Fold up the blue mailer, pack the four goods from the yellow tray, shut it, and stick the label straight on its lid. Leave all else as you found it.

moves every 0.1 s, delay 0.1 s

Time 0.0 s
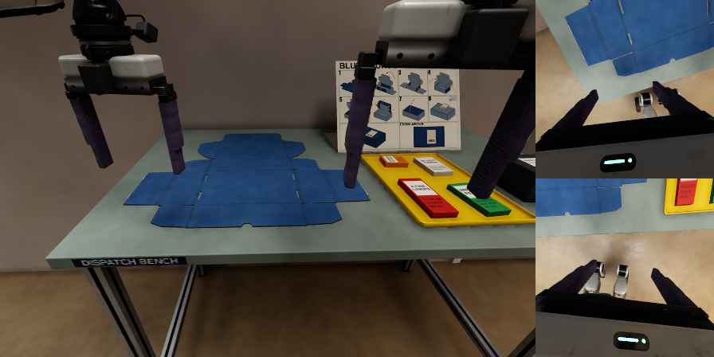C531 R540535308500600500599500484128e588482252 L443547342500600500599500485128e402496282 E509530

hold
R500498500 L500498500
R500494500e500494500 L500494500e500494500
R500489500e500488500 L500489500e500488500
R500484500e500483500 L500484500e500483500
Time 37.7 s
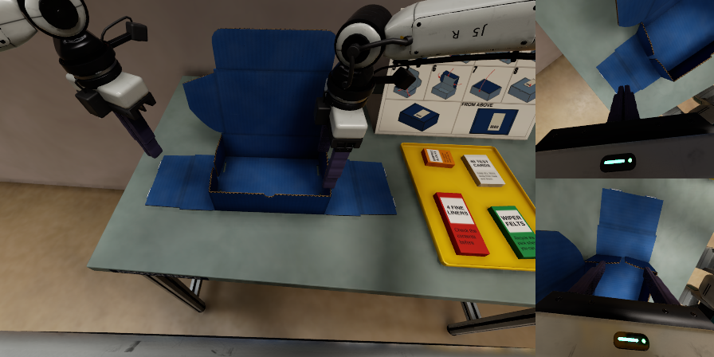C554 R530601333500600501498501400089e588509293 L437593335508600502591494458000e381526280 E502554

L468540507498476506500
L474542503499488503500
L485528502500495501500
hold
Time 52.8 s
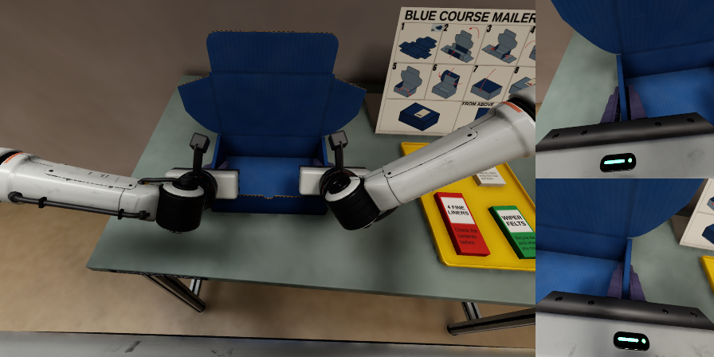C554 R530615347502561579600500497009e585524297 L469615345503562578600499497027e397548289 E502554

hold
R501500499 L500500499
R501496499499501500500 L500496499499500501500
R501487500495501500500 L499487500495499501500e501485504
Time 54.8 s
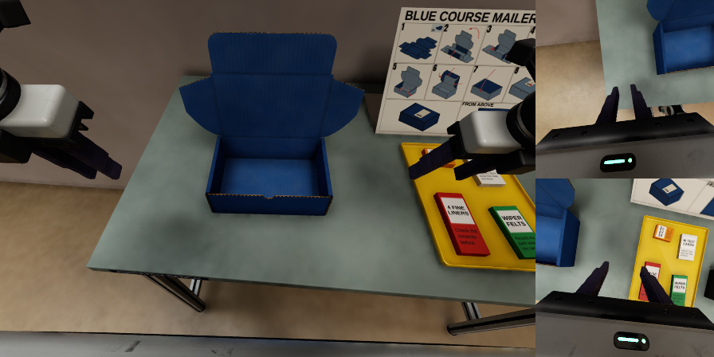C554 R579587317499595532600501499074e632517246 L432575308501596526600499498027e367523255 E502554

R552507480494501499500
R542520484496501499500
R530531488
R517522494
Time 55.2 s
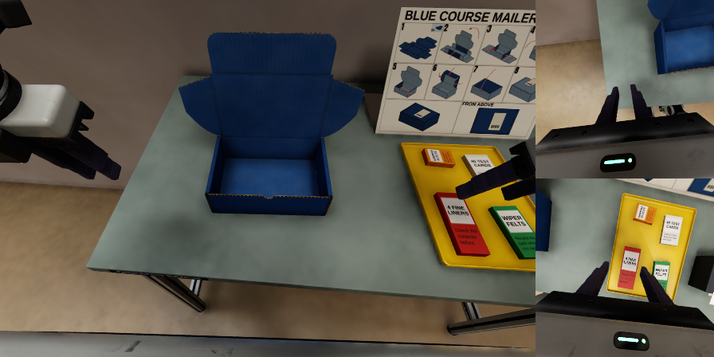C554 R598594309499597526600501499074e636529228 L432575308501597526600500498027e367522256 E502554

R506507498 L500500500
R501501500
hold
hold
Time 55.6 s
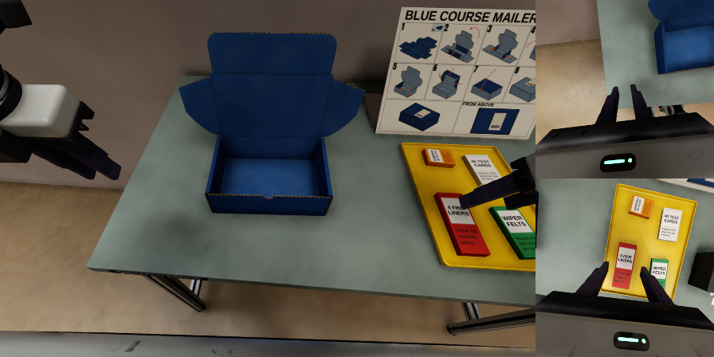C555 R601597308500597526600500499074e636531224 L432575308501597526600500498027e367522256 E502554

hold
L499499499
hold
hold
hold
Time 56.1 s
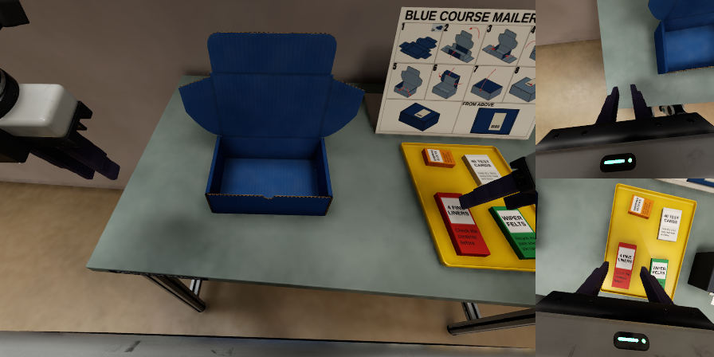C555 R601597308500597526600500499074e636531225 L432575308501597526600500498027e367522255 E502554

R501517500500502500504
R501533499500504500500
R500533499
R500526500
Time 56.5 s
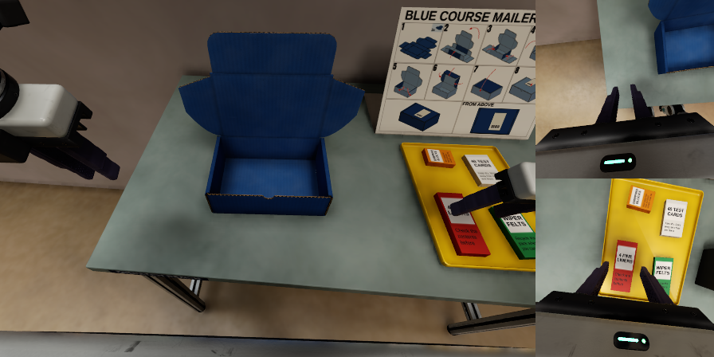C555 R601607308501597525600500495076e636531225 L432575308501597526600500498027e367522255 E502554

R500523499
R500521500
R500514500
R500506500 L500500500
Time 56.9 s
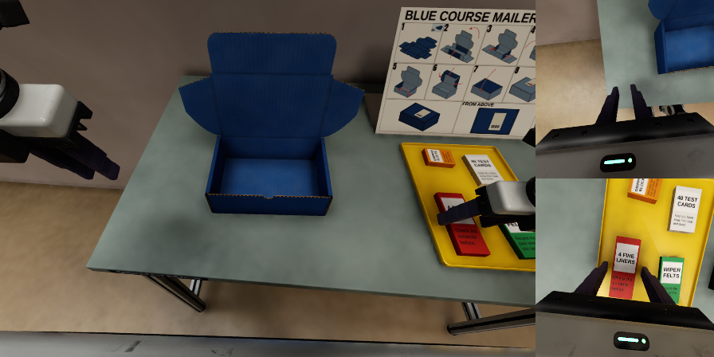C555 R601616308501597526600500495078e636531228 L432575308501597526600500498027e367522255 E502554

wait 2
R500500500500500500460
R500501500500500500460
R500501500500500500460
hold
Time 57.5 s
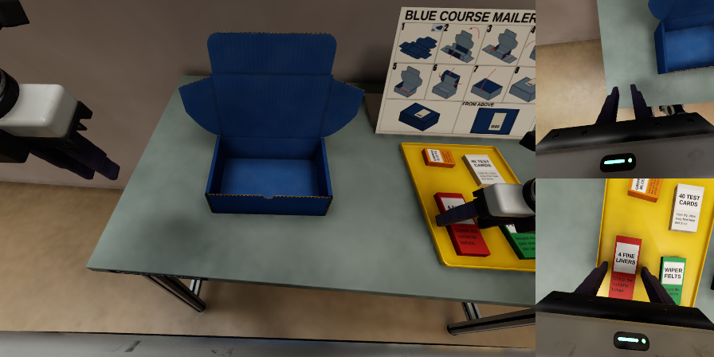C555 R601617308501597526600500495078e636531228 L432575308501597526600500498027e367522255 E502554

R500500500500500500460
R500500500500500500490
R500500500500500500490
R500500500500500500490
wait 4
R500475500
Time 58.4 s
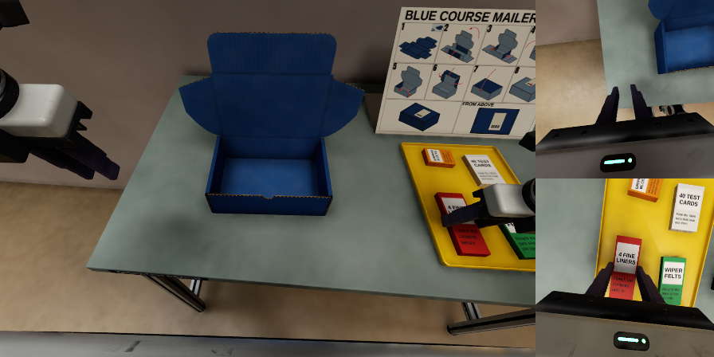C555 R601617308501597526600500495054e636531228 L432575308501597526600500498027e367522255 E502554

R498451500
R491445501
R482450503
R466464507
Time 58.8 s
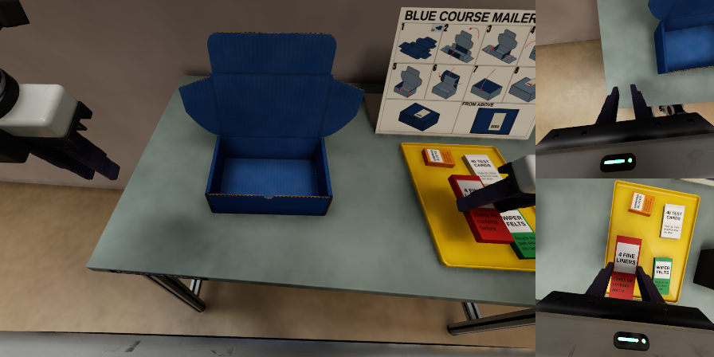C554 R600601308501596526600500495054e636531226 L432575308501597526600500498027e367522255 E502554

R452479509
R446490510
R444496511
R444499511
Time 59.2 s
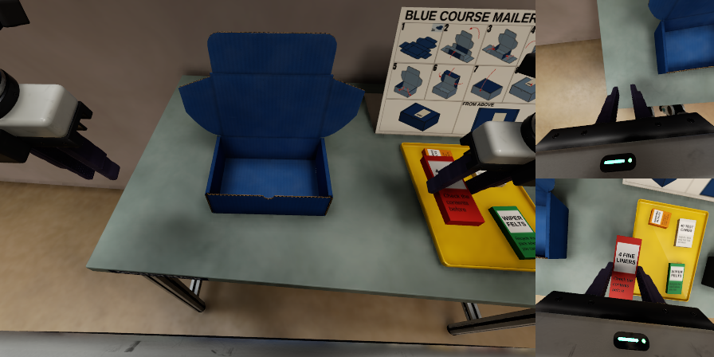C555 R578590312502597525600499495054e634522242 L432575308500597526600500498027e367522255 E502554

R444499510500499501500e472479552
R443499510e467480550
R444499511e462484548
R444499511e459488544
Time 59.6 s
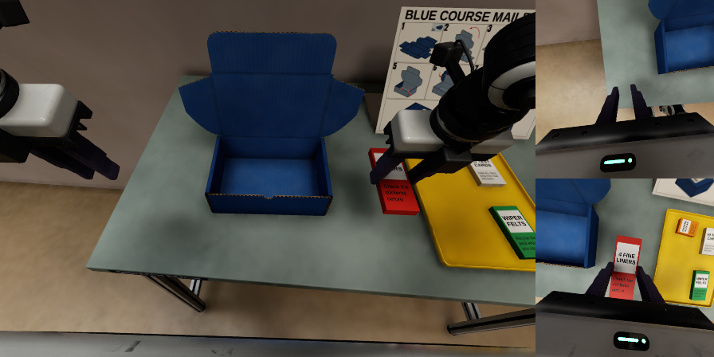C555 R552589317502597525600499495054e621512266 L432575308500597526600500498027e367522255 E502554

R444499510501499501500e455490540
R444499510e452493536
R444499510e451495531
R444499511
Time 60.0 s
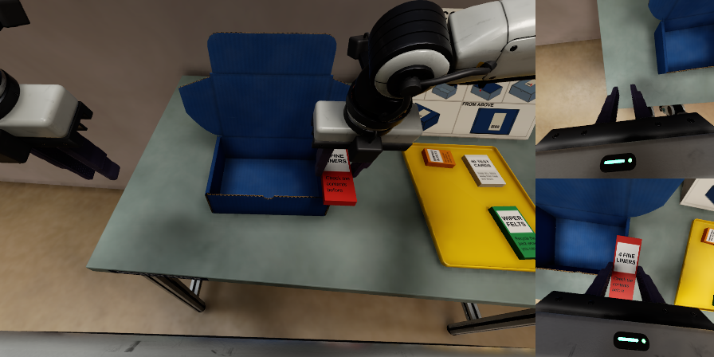C555 R527589321502597526600499496054e600507285 L432575308500597526600500498027e367522255 E502554

R444499511
R444499510
R445500511
R449507510
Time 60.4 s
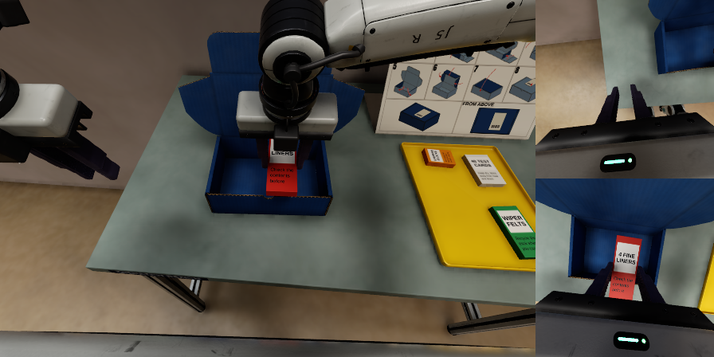C555 R502589326502597525600499496054e576507296 L432575308500597526600500498027e367522255 E502554

R456512509
R474508506
hold
hold
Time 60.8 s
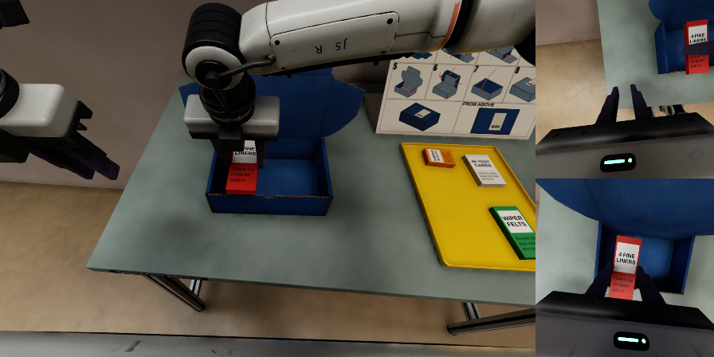C555 R487592328502597526600499496054e558511299 L432575308500597526600500498027e367522255 E502554

hold
hold
hold
R501506513500499500500
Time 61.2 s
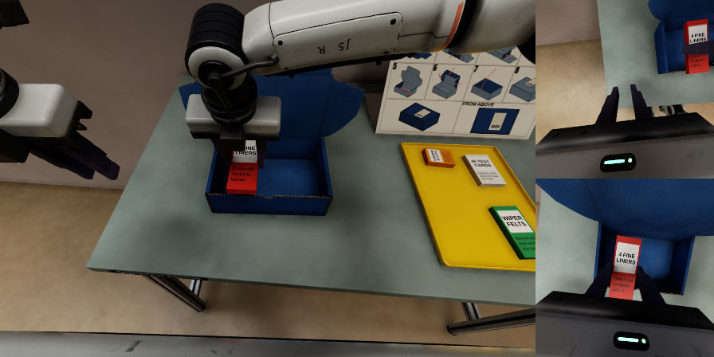C555 R487592328501597526600500496054e559511299 L432575308501597526600500498027e367522255 E502554

R502514523
R501527516500499500500
R501536505e495516503
R500540500
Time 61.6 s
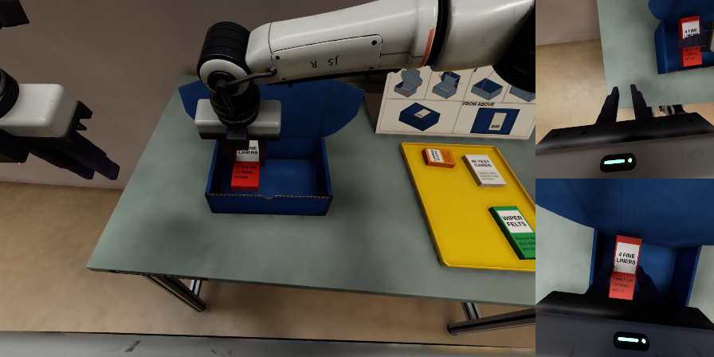C555 R487601335501597525600500498054e558516300 L432575308500597526600500498027e367522255 E502554

R500538500
R500530500
R500519500500500500518
R500508500
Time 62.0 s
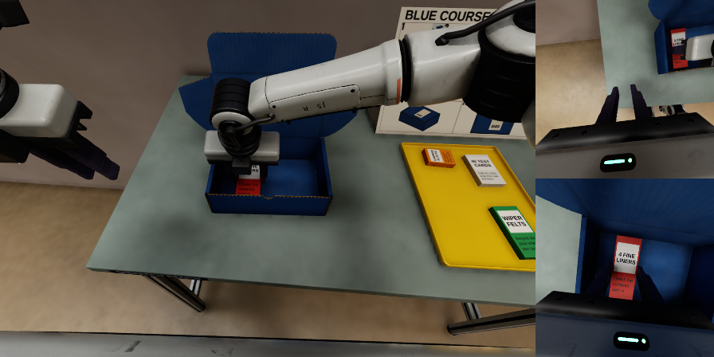C555 R487616335501597526600500498054e555524301 L432575308500597526600500498027e367522255 E502554

R500502500
hold
hold
hold
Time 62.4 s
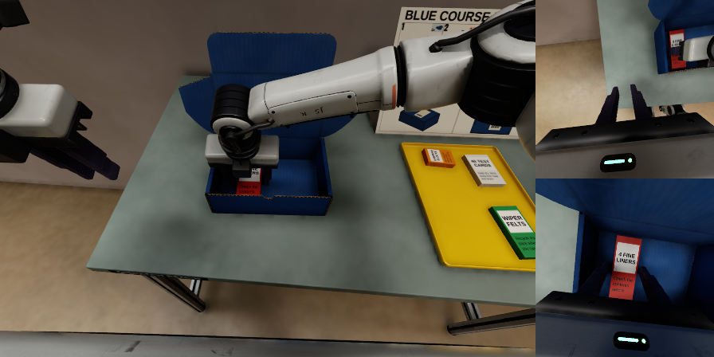C555 R487617335501597526600500498072e555525301 L432575308501597526600500498027e367522255 E502554

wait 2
R500474500500500500508
R501448500500502500500
R508441498500511500500
R518447495499521500500
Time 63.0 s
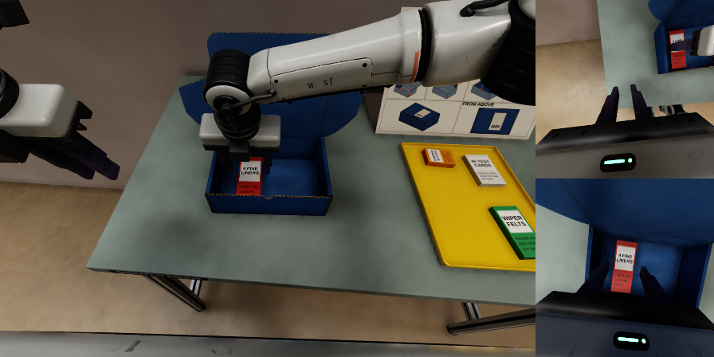C555 R488603335501596526600500494074e557519300 L432575308501597526600500498027e367522255 E502554

R534462492499531500500
R549478489500538500500
R557491488500541499500e530486493
R560499487499542499500e532490492
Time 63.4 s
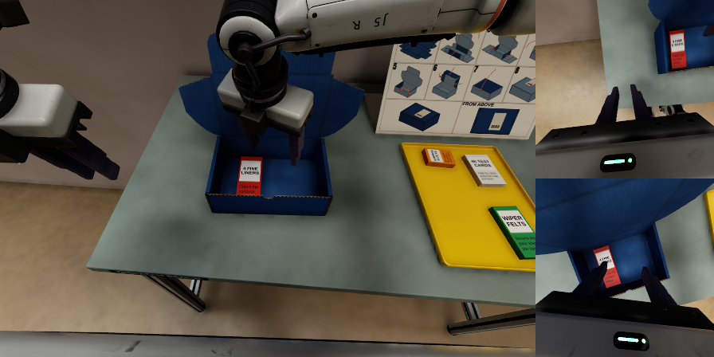C555 R501588332511597524589501454080e565508298 L432575308501597526600500498027e367522255 E502554

R560502486499542500500e535494491
R560502486499542500500
R560502486499542499500
R559501486499541499500
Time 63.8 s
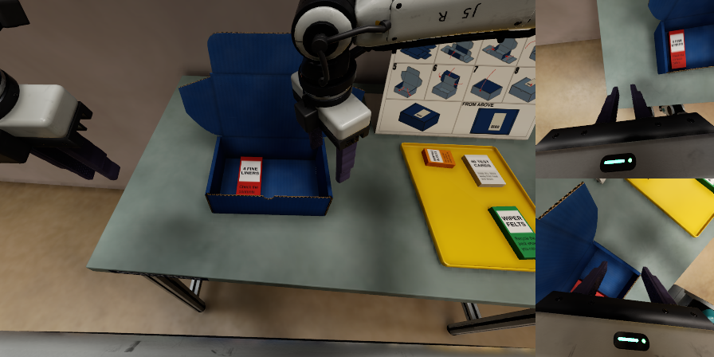C555 R531588325523597510536501407080e581505293 L432575308501597526600500498027e366522255 E502554

R559501487499541499500
R559501487499541499500e539502478
R558502486500541500500e539502474
R558501486500541499500e538504471
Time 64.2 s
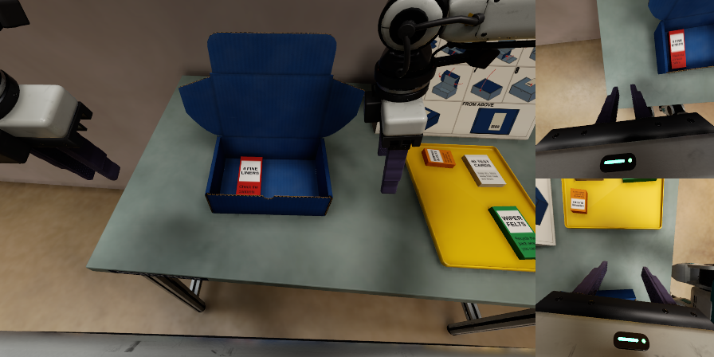C555 R558589319524597493473500404080e599506285 L432575308501597526600500498027e366522255 E502554

R559501486499541499500e536507469
R559501487500541499500e534509467
R558501487500541499500e532510465
R558500487500540500500e528511465
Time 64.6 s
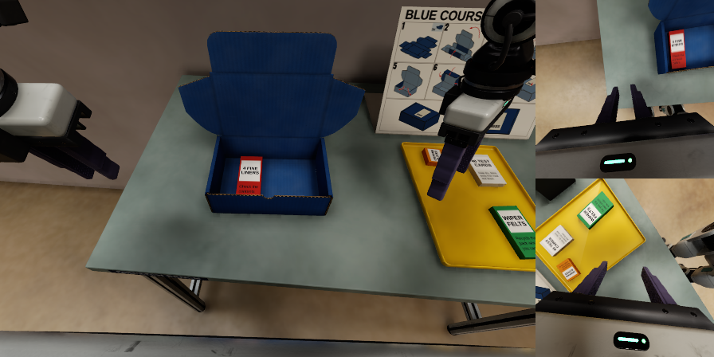C555 R584589313515597480420500440080e617509271 L432575308501597526600500498027e367522255 E502554

R558501487499540500500
R558501487499537499500
R558502488500523499500
R557505488500509499500
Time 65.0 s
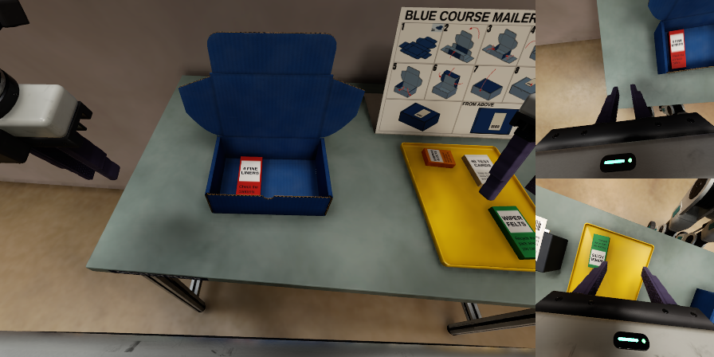C555 R610590308501597474400499493080e628515255 L432575308501597526600500498027e366522255 E502554

R550515489
R538524492
R521518496
R507506499
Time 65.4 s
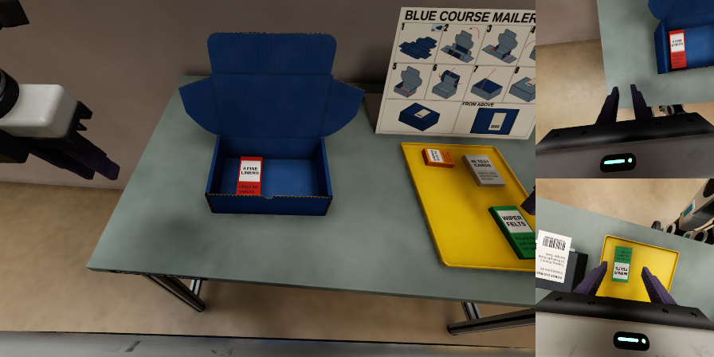C555 R629597303500596474400499498080e632520247 L432575308501597526600500498027e366522255 E502554

hold
hold
R500514502
R501528504
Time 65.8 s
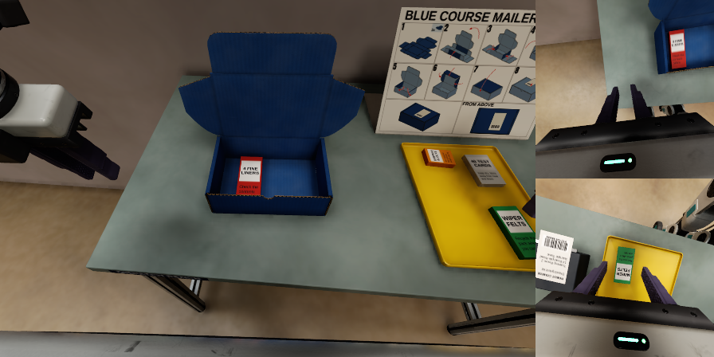C555 R630598304501597474400500497080e632521247 L432575308501597526600500498027e367522255 E502554

R501532503500499500500e499512507
R501531502
R500527500
R499521501
